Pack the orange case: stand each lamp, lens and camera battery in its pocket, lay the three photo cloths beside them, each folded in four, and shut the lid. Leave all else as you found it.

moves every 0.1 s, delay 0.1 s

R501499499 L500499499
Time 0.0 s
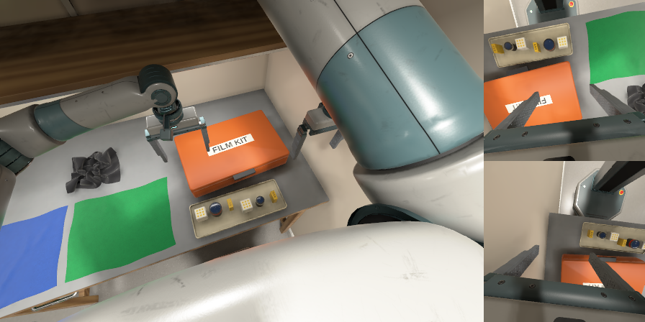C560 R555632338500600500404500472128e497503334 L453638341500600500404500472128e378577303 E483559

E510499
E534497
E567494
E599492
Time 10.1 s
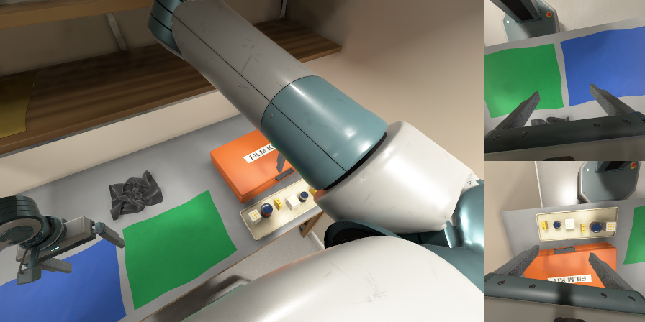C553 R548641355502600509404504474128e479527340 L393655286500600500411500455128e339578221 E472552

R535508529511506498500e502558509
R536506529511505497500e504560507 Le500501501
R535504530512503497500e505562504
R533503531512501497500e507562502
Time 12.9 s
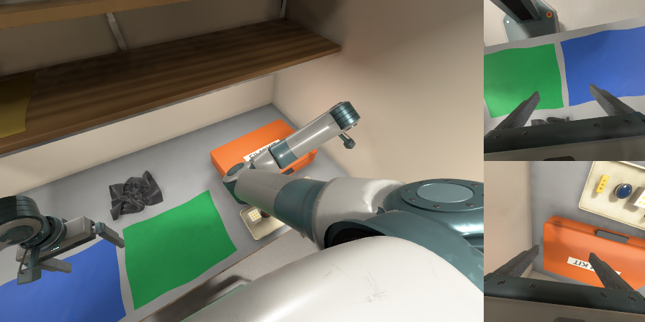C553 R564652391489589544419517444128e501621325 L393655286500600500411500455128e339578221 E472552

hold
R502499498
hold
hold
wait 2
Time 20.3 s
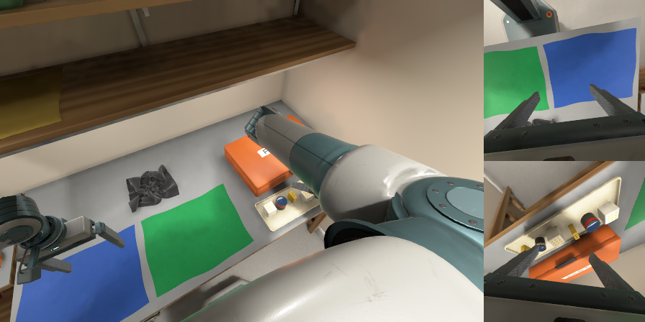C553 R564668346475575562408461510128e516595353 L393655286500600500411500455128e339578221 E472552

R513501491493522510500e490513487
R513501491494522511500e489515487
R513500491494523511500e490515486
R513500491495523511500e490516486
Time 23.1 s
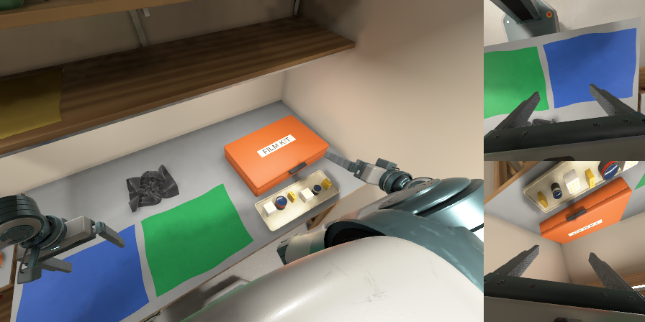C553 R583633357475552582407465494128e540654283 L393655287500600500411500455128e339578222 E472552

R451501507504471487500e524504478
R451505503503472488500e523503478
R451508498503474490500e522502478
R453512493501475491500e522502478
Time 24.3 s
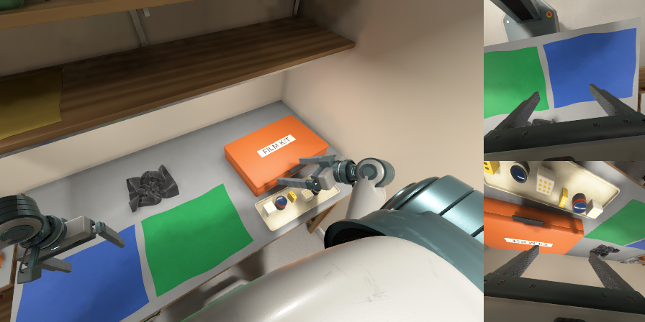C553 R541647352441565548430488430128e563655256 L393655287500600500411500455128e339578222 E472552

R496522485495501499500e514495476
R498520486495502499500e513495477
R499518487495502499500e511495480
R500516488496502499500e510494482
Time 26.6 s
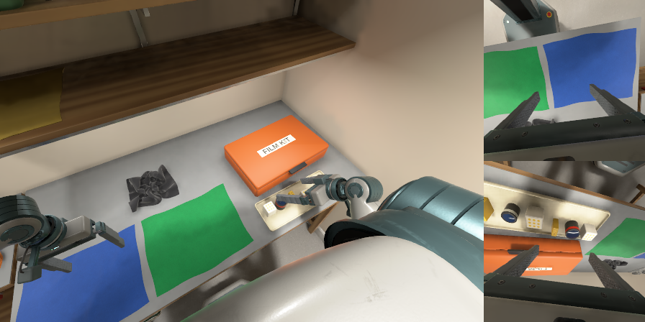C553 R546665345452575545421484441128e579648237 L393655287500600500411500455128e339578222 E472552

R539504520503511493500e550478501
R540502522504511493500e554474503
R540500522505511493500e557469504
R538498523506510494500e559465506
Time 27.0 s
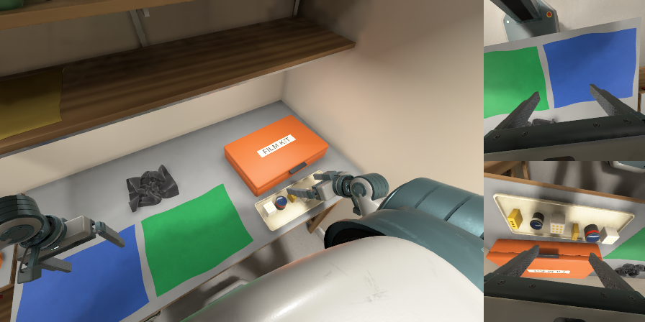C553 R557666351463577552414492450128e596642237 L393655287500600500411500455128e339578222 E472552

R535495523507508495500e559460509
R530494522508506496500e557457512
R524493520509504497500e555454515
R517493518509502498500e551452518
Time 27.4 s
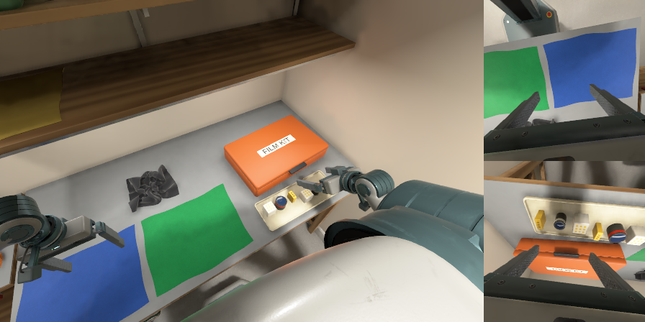C553 R571665360475574562408502460128e616628240 L393655287500600500411500455128e339578222 E472552

R510492514508499500500e547451521
R503493511507497501500e541452524
R498496507505495502500e537453525
R493497503504494503500e531456527
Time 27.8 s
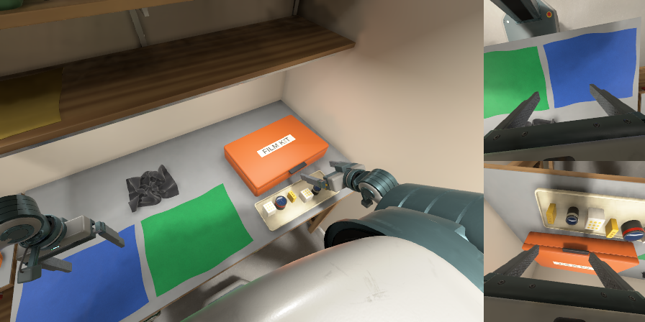C553 R574663365475569568408506461128e633612246 L393655287500600500411500455128e338578222 E472552

R491499499503493504500e526459526
R489500496502493504500e522463525
R489501494500493504500e517468524
R489501493499493503500e513473522
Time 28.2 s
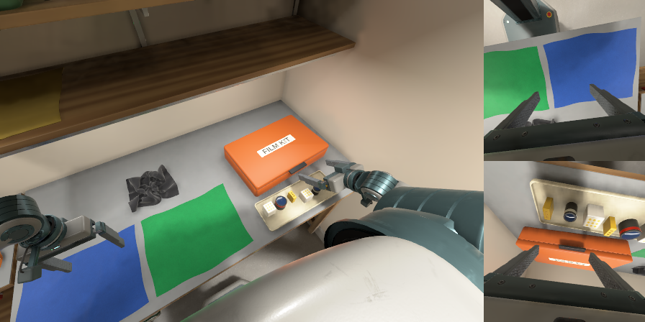C553 R571663366468565569411504454128e643597254 L393655287500600500411500455128e338578222 E472552

R490501493499494503500e510478519
R492501494499495502500e507483515
R495501495e504490510
R498500497500499501500e502494506
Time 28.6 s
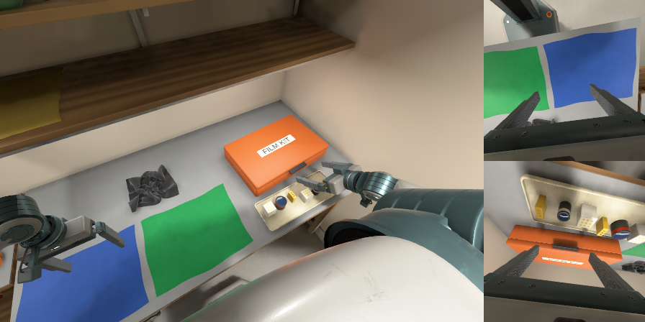C553 R567663364460565565415501447128e647589261 L393655287500600500411500455128e338578222 E472552

Re501497503
hold
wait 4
R499498499
hold
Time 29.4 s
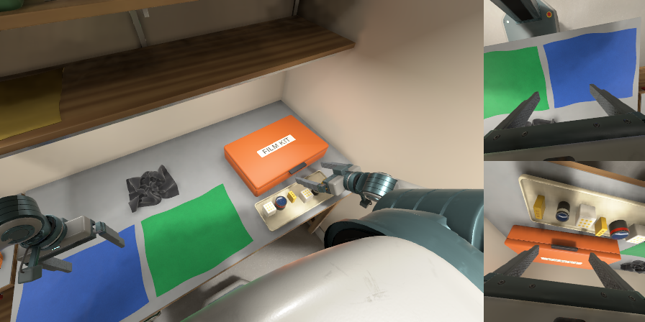C553 R567664364459564565415500447128e648588262 L393655287500600500411500455128e338578222 E472552

hold
hold
R499501500
R498502502500500500495
R496505505
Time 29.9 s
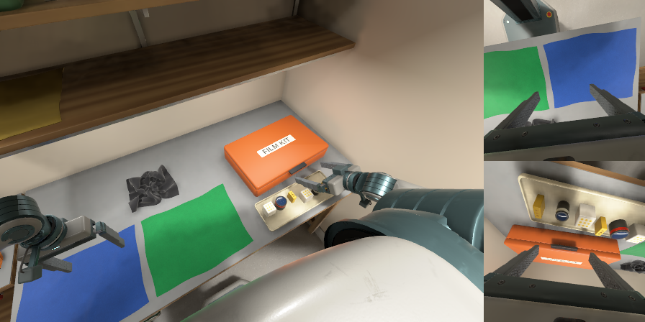C553 R567664364459564565415500447128e648588262 L393655287500600500411500455128e338578222 E472552

R493508509500500500494
R491511512
R491513513500500500496
R490513514
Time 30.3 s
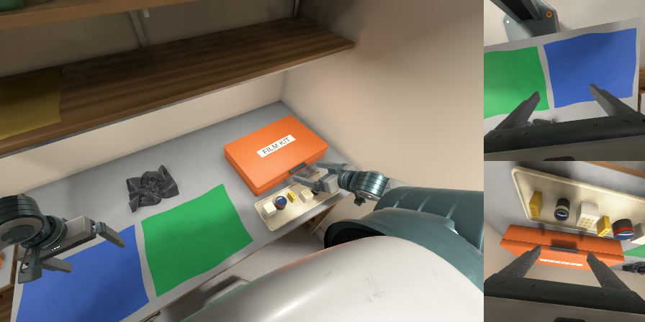C553 R564667367459564565415500447114e646592265 L393655287500600500411500455128e338578222 E472552

R491513513500500500495
R491512513
R492511511
R493508509
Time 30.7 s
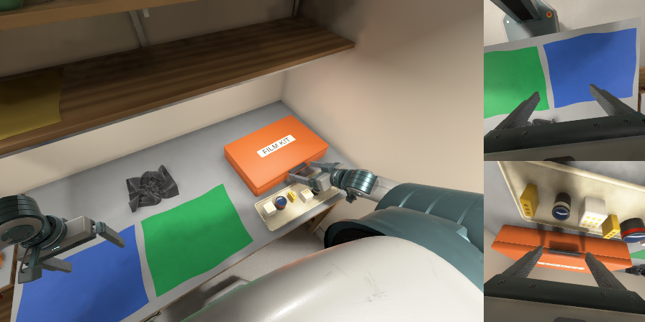C553 R561671372459564565415500447109e643597270 L393655287500600500411500455128e339578222 E472552

R496505505
R498502502
hold
hold
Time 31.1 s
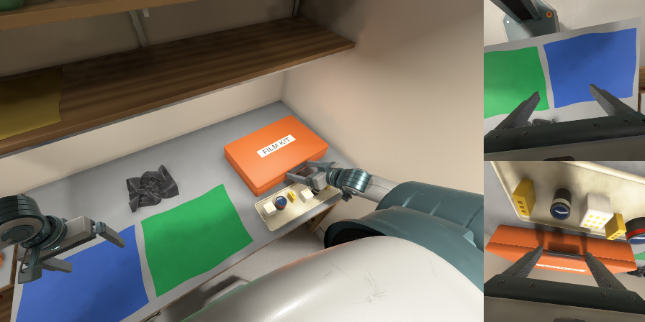C553 R560674374459564565415500447109e642600273 L393655287500600500411500455128e339578222 E472552

hold
R500499500500500500496
hold
R500499499500500500496
hold
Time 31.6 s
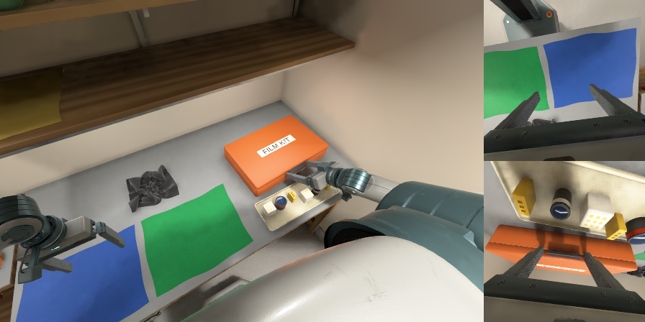C553 R560674375459564565415500447105e641600273 L393655287500600500411500455128e339578222 E472552

R500499499500500500496
R500499499
R500499499500500500496
hold
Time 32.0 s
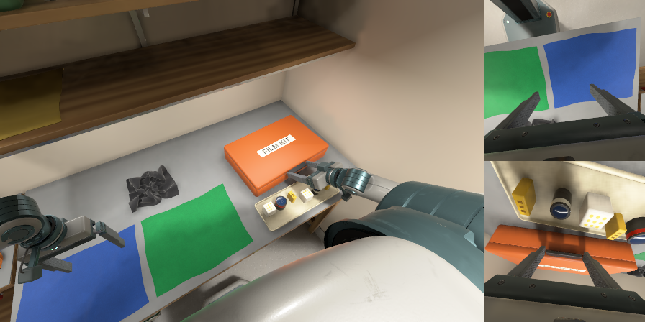C553 R560674375459564565415500447097e641600273 L393655287500600500411500455128e339578222 E472552

R500499499500500500496
hold
R500499499500500500496
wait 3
R500497499501500500500
R500495499
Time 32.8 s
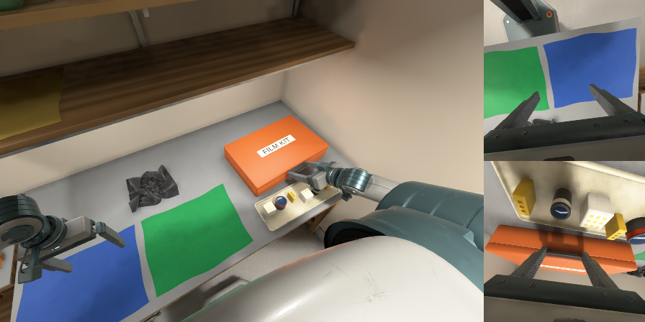C553 R560674375459565565415500447090e642600273 L393655287500600500411500455128e339578222 E472552

R500492499502500501500
R499488500
R499485500503500502500
R499482500503500502500
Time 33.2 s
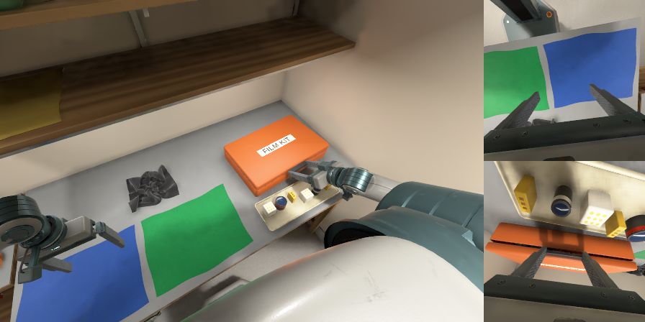C553 R560672375459564565415500447090e642599273 L393655287500600500411500455128e339578222 E472552

R498479501504500503500
R498475502504500503500
R497471503505500504500
R496469504506500504500
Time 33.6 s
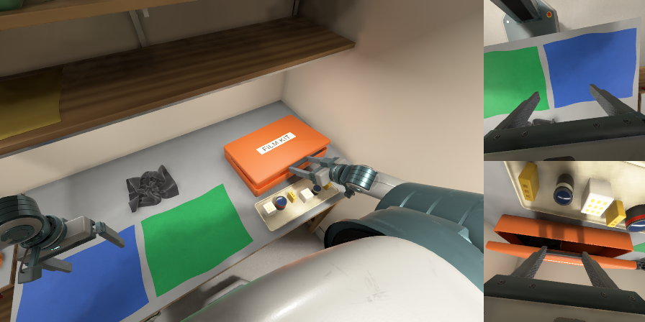C553 R559666375457561567415500447090e643597271 L393655287500600500411500455128e338578222 E472552

R495468506506500504500
R495467507506500504500
R494467508506500504500
R493467509506500504500
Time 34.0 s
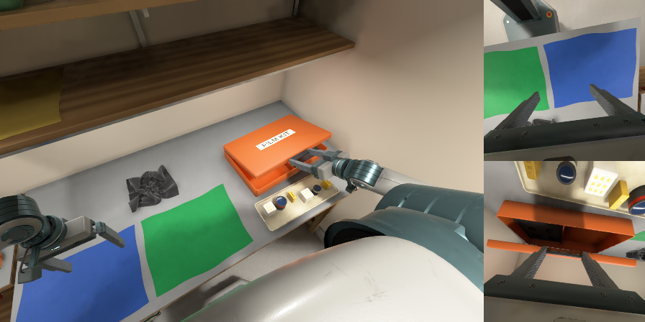C553 R558654378455554571415500447090e644596270 L393655287500600500411500455128e338578222 E472552

R492468511506500504500
R491468512506500504500
R491468513506500504500
R490469514506500504500
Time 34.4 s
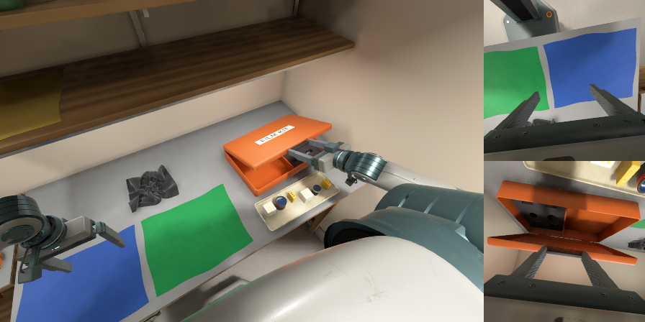C553 R555644382453548575415500447090e644596270 L393655287500600500411500455128e338578222 E472552

R490470514506500504500
R489471516506500504500
R488472517506500504500
R488473517506500504500
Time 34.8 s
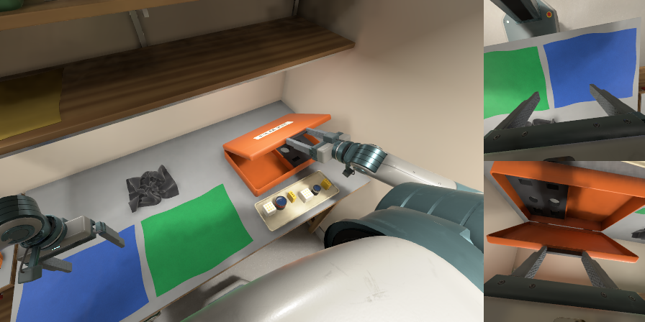C553 R552634387451541577416500446090e643597273 L393655287500600500411500455128e338578222 E472552

R487474518506500504500
R487475518506500504500
R487478518506500504500
R488481517505500504500
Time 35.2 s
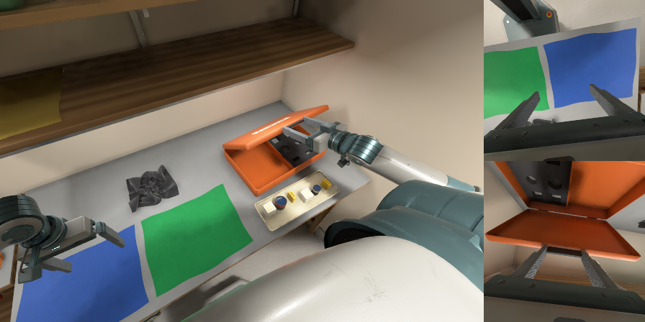C553 R548626392450534579415500447090e641600277 L393655287500600500411500455128e338579222 E472552

R491486513504500503500
R493490509503500502500
hold
hold
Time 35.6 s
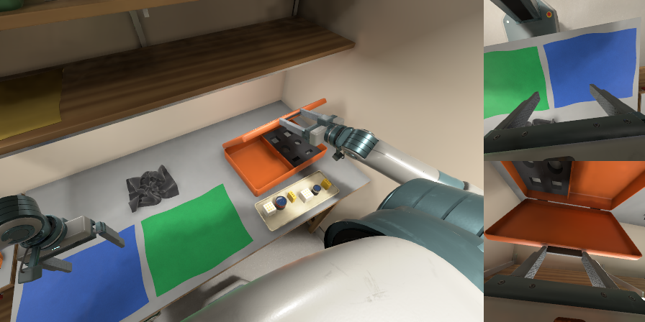C553 R545620398449529581416500446090e638603282 L393655287500600500411500455128e338579222 E472552

hold
hold
R498498501
R497495504501500501500
R494491508502500501500
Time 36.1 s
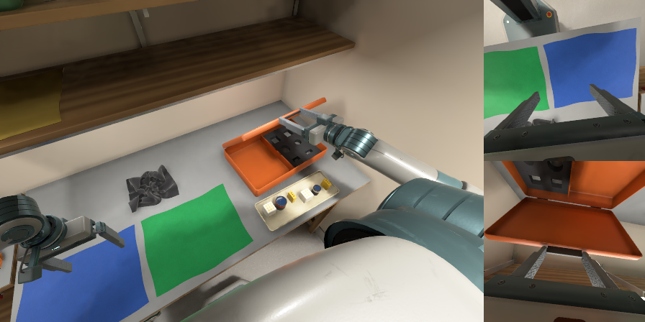C553 R544619398449528581416500446090e638603282 L393655287500600500411500455128e338578222 E472552

R491487513503500502500
R488484517504500503500
R486483519505500504500
R485483521506500504500
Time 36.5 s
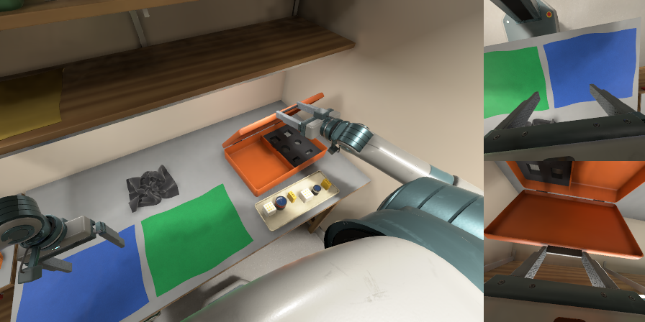C553 R542615403448524582416500447090e636605286 L393655287500600500411500455128e339578222 E472552

R485483522506500504500
R484484523505500504500
R484485523506500504500
R484487524506500504500
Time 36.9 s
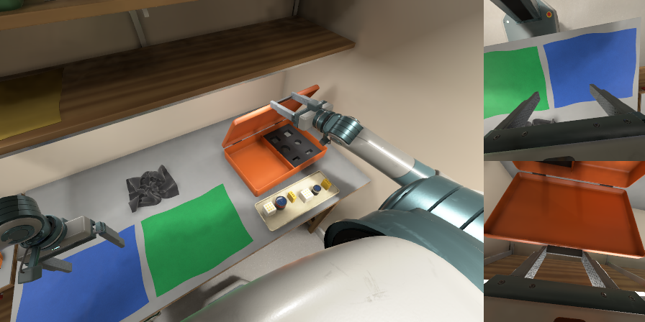C553 R536610411447517583416500447090e631609293 L393655287500600500411500455128e339578222 E472552

R484488524506500504500
R484489524505500503500
R484490524504500502500
R483491524503500502500e481506525
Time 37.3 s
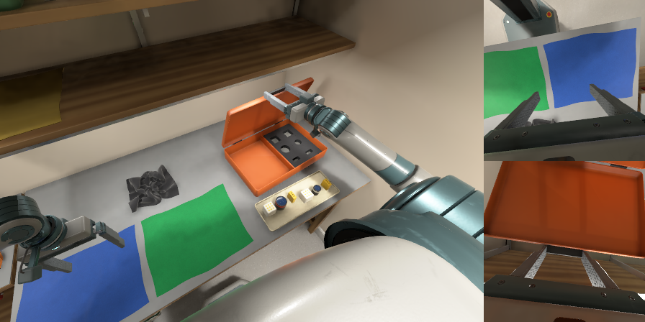C553 R532607419447510584416500446090e624614300 L393655287500600500411500455128e339578222 E472552

R483492524e481504526
R484493524e481503525
R484494523e481502525
R485495522e481501523
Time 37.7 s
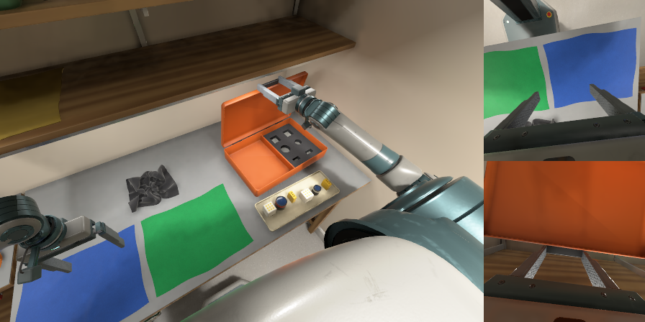C553 R525604429447508584416500446090e618615309 L393655286500600500411500455128e339578222 E472552

R486496521e482500521
R487497518e484500518
R489498516e485501516
R490498514e486501514
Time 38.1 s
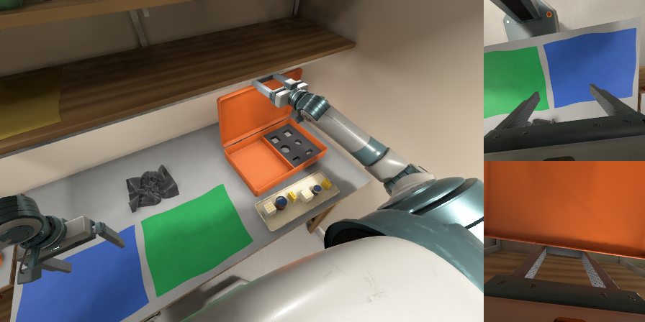C553 R521604436447508584415500447090e613615316 L393655286500600500411500455128e339578221 E472552

R491498513e486502513
R491498513e486501513
R491499513e486502512
R492499512e486502511
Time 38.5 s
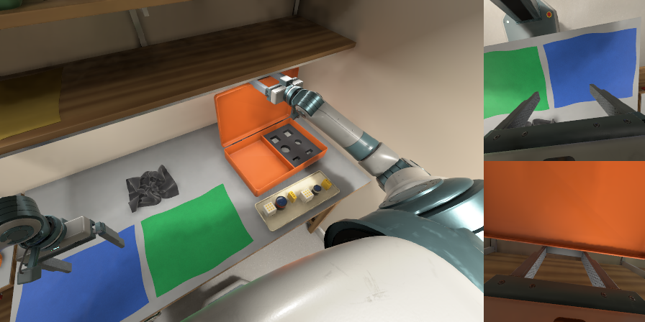C553 R517604441446508584416500446090e609614321 L393655286500600500411500455128e339578221 E472552

R493499510e487502510
R495498507e490502507
R496498505502501501500e491502505
Re494502503
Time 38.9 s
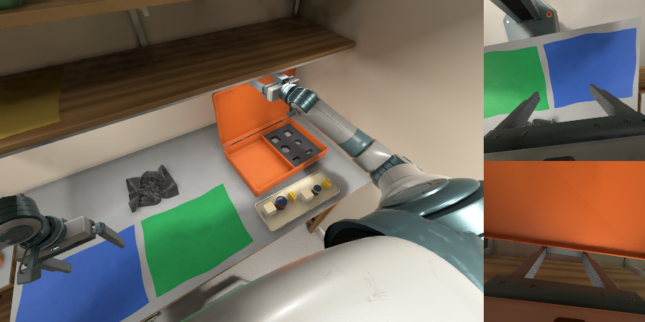C553 R515605445447508584416500446090e606614324 L393655286500600500411500455128e339578221 E472552

hold
hold
hold
R499497500
R499498501
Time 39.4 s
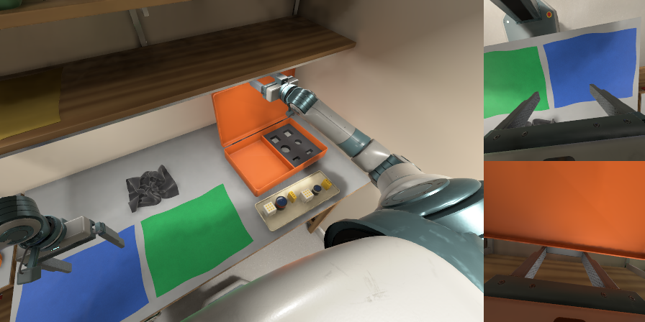C553 R515605445447507584415500447090e605614324 L393655286500600500411500455128e339578221 E472552

R497498503
R496499504
R495499506
R494499507
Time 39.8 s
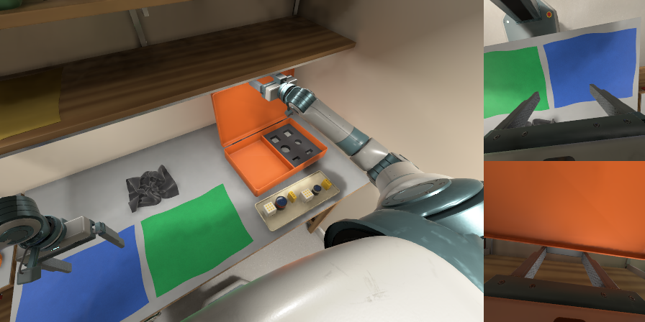C553 R514605447447507584415500447090e604614325 L393655286500600500411500455128e339578221 E472552

R494500508
R493500508
R492501509
R493501508
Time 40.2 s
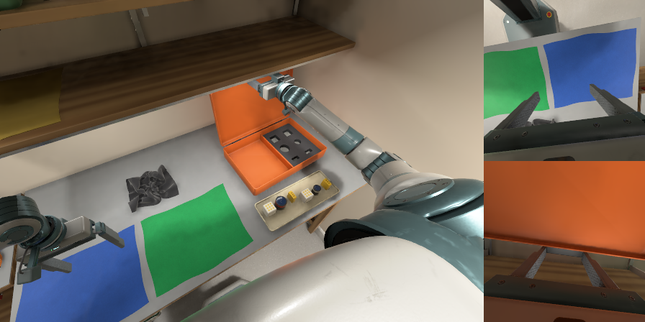C553 R512605450448507585415500447090e601615327 L393654286500600500411500455128e338578222 E472552

R494501506
R496500504
hold
hold
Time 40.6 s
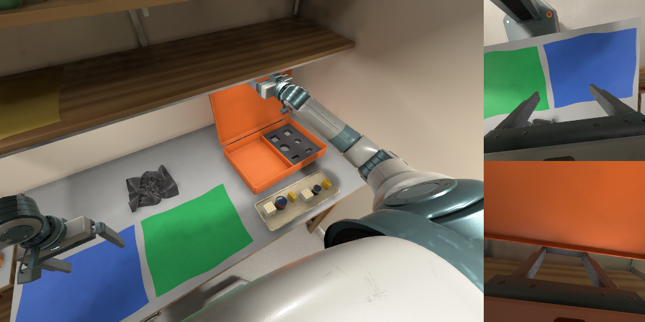C553 R511606452448507585415500447090e599615329 L393655286500600500411500455128e339578221 E472552

R498499500
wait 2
R498499499
hold
R499499497
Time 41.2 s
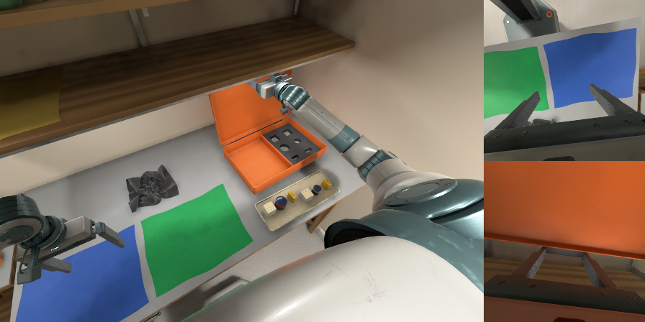C553 R511606452448507585415500448090e598615329 L393655286500600500411500455128e339578221 E472552

R500499496
R501498495
R501498495
R501498495
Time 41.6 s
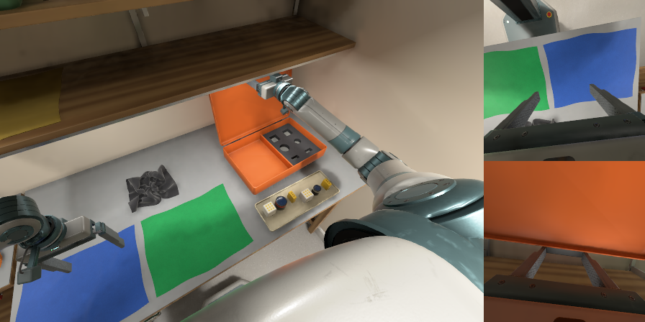C553 R511606451448506585415500448090e599615328 L393655286500600500411500455128e339578221 E472552

R500498495
R500498496
hold
hold
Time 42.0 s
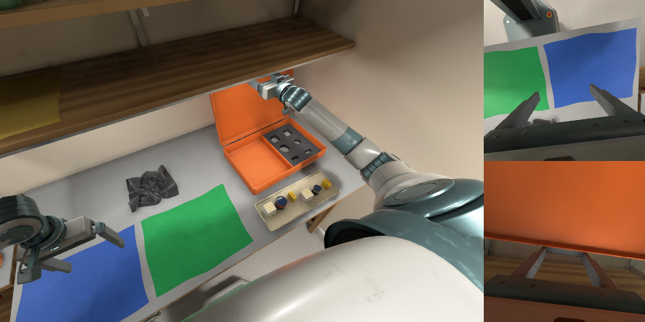C553 R512605450448506585415500448090e600616327 L393655286500600500411500455128e339578221 E472552

hold
hold
R498499499499498500520
hold
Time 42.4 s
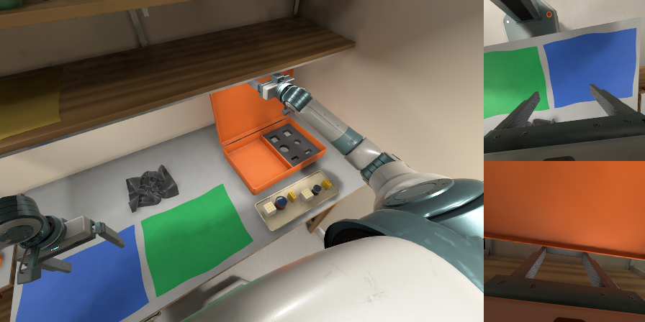C553 R512605450448507585415500448093e600616327 L393655286500600500411500455128e339578221 E472552

hold
hold
hold
hold
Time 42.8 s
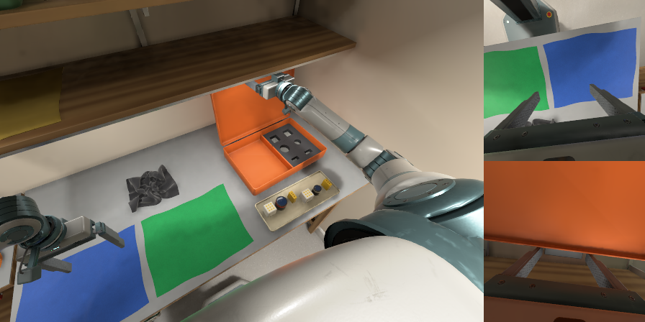C553 R512605450447507584416500446110e602614328 L393655286500600500411500455128e339578221 E472552

hold
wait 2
R501498497
R503497494
R505496490
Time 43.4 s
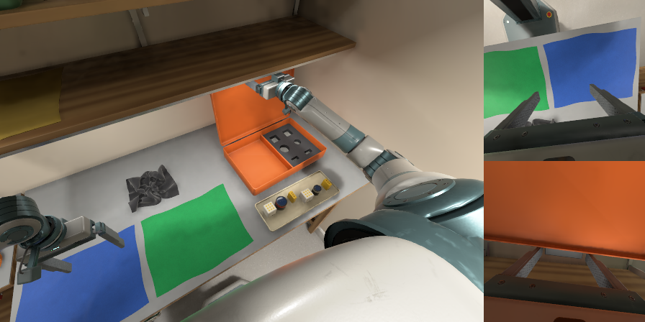C553 R512605450446507584416500446110e602614328 L393655286500600500411500455128e339578221 E472552

R509496485
R512496480
R515497476
R517499473499500499500
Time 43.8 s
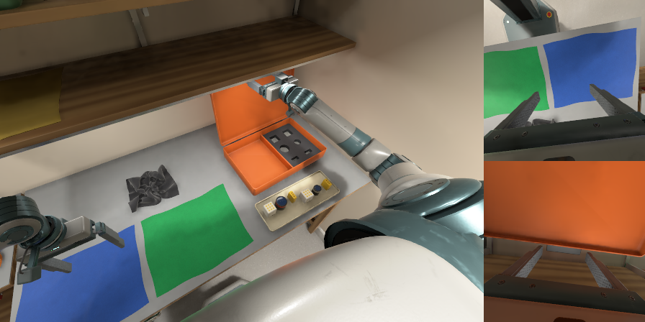C553 R515604445447507584416500446110e605614325 L393655286500600500411500455128e339578221 E472552

R518503470497500497500
R519507469493501495500
R520511468490501493500
R520514467487501492500
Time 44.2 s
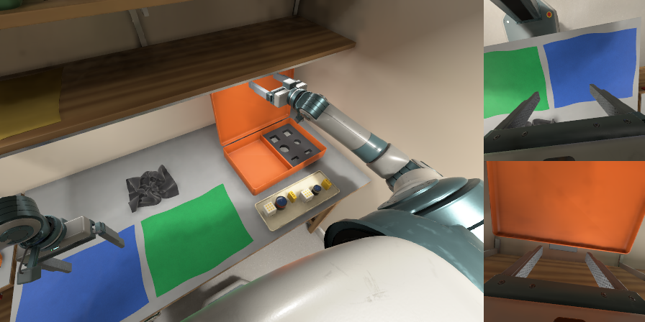C553 R521606435447514584415500447110e614612318 L393655286500600500411500455128e339578221 E472552

R520517466486500491500
R520519465484500490496
R520519467484499489500
R519518469483499488496
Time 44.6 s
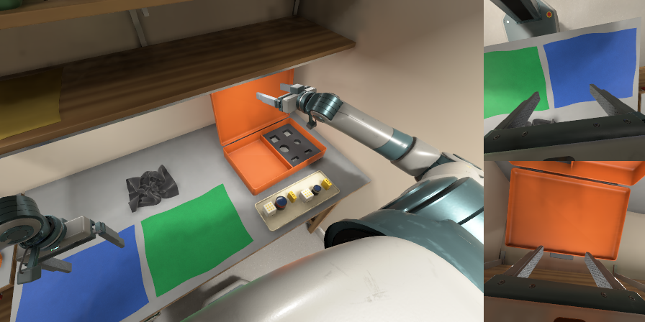C553 R528612423450533580415500448106e625601315 L393655286500600500411500455128e339578221 E472552

R516516471483498488500
R514515473484497488496
R514513475484496488500
R514513475484496488496
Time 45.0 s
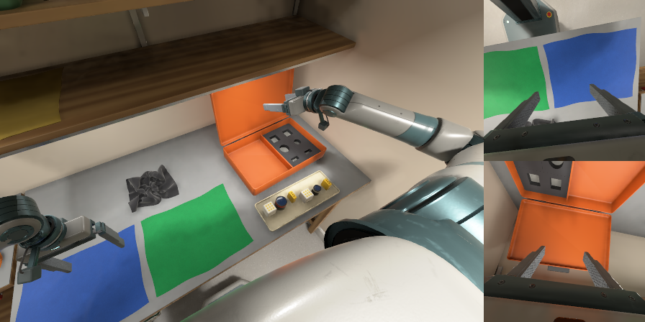C553 R533618414455554571416501445098e633585316 L393655286500600500411500455128e339578222 E472552

R514512476484496488500
R514512476484497488496
R514512476484497489500
R513511476484496489496
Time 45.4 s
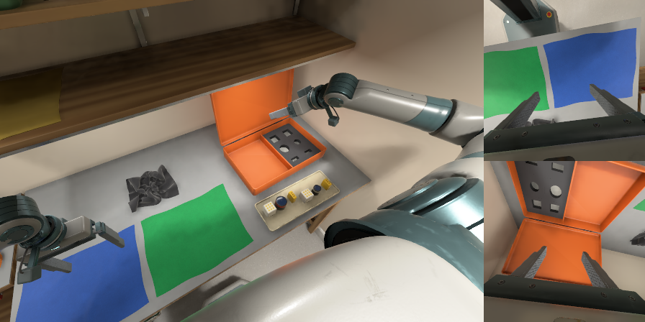C553 R538623406461572557419502442090e635573319 L393655286500600500411500455128e339578222 E472552

R513511476485496489500
R511509478486496490496
R509506483489498493500
R506504488493499495496
